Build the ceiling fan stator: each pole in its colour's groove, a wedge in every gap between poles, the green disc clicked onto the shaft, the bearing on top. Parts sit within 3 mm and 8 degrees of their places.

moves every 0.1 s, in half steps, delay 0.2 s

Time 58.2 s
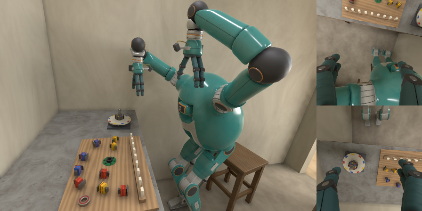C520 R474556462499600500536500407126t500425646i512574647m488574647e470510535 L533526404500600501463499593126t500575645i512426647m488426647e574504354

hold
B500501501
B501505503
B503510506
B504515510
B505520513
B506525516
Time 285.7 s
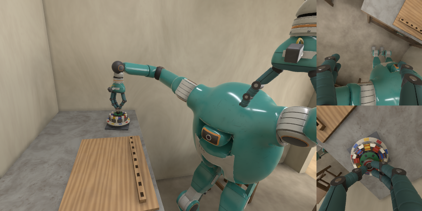C520 R446588477500600500408500539008t500487646i512512647m488512647e506539519 L568526325500600501440499580126t500575645i512426647m488426647e620504287

R502504499502500506500
R500506500
R500508500501500502500
R500512500t500501500
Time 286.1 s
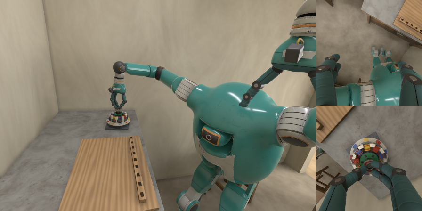C520 R446588477496600501408496539008t500487646i512512647m488512647e507539520 L568526325500600501440499580126t500575645i512426647m488426647e620504287

R501516502
R501522502
R498528501
R498534501
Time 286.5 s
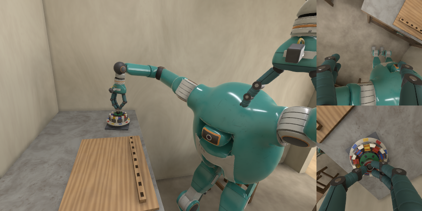C520 R446589477495600502408495539008t500487645i512512647m488512646e508539520 L569526325500600501440499580126t500575645i512426647m488426647e620504287

R498538501
R500538503
R501534502t500502500i500501501
R501530502
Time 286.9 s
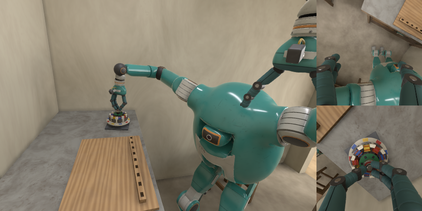C520 R446591477495600502408494539008t500486646i512511646m488512646e508539520 L569526325500600501440499580126t500575645i512426647m488426647e620504287

hold
Rt500503499
Rt500506497i500497499m500497499
Rt500509496i500494498m500494498
R498528501t500511496i500493498m500493498
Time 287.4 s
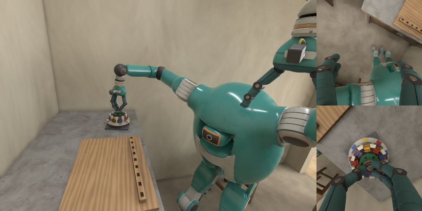C520 R446591477494600502408494539008t500487645i512512646m488512646e508539520 L569526325500600501440499580126t500575645i512426647m488426647e620504287

Rt500514494i500491497m500491497
Rt500518492i500489496m500488496
hold
Rt500516492i500493497m500489496
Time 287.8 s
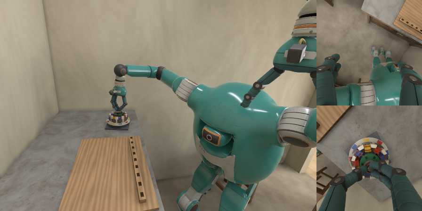C520 R446592477495600502408495539004t500488644i512508644m488511644e508539520 L569526325500600501440499580126t500575645i512426647m488426647e620504287

R497522503t500506497i500506502m500499500
R495514504t500484502i500526506m500517503
R495496504t500469502i500534506m500528503
R497474503t500465502i500542505m500534503e496504498
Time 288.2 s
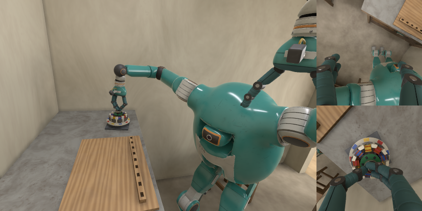C520 R447592477496600502408495539000t500489644i512501642m488511644e508539520 L569526325500600501440499580126t500575645i512426647m488426647e620504287

R498454501499500498500t500477500i500531500m500528500e492504496
R500446500t500491499i500515499m500512499
R500456500499500496500t500499500i500504500m500502500
R498468501497500493500i500499500m500498500
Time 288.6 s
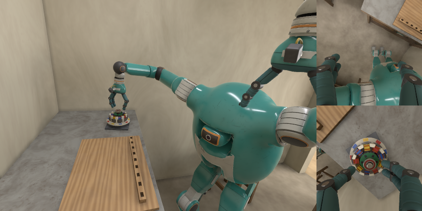C520 R446586477496600501408496539066t500457646i512540647m488541647e507540520 L568526325500600501440499580126t500575645i512426647m488426647e620505287

R497484503i500498500
hold
R500500500
hold
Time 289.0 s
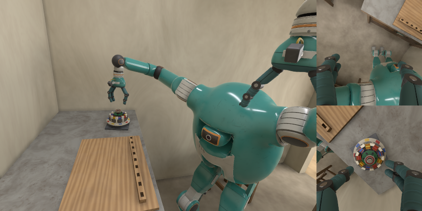C520 R446579477500600500408500539071t500456646i512544647m488544647e505538519 L568526325500600501440499580126t500575645i512426647m488426647e620504287

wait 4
R500502500
hold
hold
hold
R502494499t500491500i500508500m500508500
R506484498t500483500i500517500m500517500
R521466494t500481500i500519500m500519500e506486501
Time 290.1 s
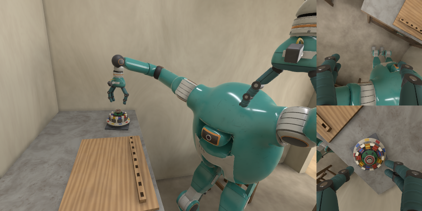C520 R446579477500600500408500539070t500456646i512543647m488543647e505538519 L568526325500600501440499580126t500575645i512426647m488426647e620504287

R542452489e517478505
R567452482e530472509
R585460475e544472513
R594476473500500497500e551472515
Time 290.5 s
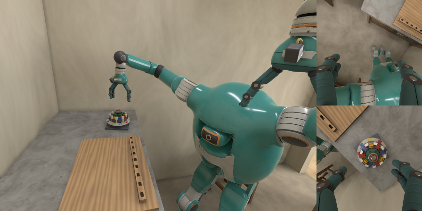C520 R450572476499600500408500539106t500438646i512561647m488561647e507536519 L568526325500600501440499580126t500575645i512426647m488426647e620504287

R590492474e547484513
R573498479e536498512
R554500484e522508508
R528500490
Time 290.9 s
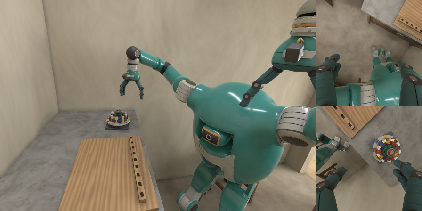C520 R469567470500600500408499539110t500436646i512563647m488563647e517531522 L568526325500600501440499580126t500575645i512426647m488426647e620504287

R510502497
hold
hold
hold
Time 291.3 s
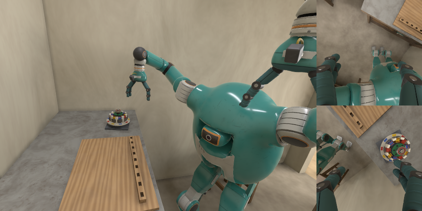C520 R477567468500600500408500539110t500436646i512563647m488563647e520532524 L568526325500600501440499580126t500575645i512426647m488426647e620505287

hold
hold
hold
hold
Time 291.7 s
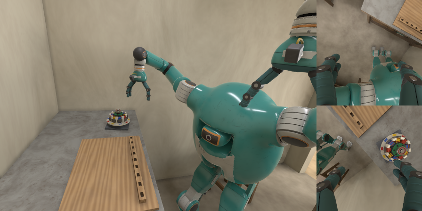C520 R477567468500600500408500539110t500436646i512563647m488563647e520532524 L568526325500600501440499580126t500575645i512426647m488426647e620505287

hold
hold
hold
hold
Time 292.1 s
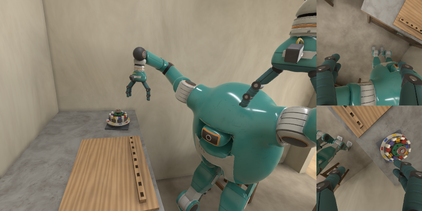C520 R477567468500600500408500539110t500436646i512563647m488563647e520532524 L568526325500600501440499580126t500575645i512426647m488426647e620505287

done
